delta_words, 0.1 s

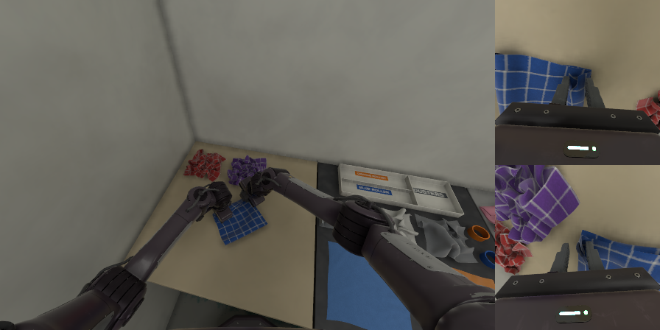R -8 763 486, -26 90 35, 53 44 -72, 28. L -116 766 400, -12 98 16, -58 -20 79, 28. Base. Head 0 49. Camera 1593, 0 75 66, 100 0 0

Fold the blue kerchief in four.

R left 5 away 9 tipaway 2 tipleft 1 L left 7 away 11 B500500500
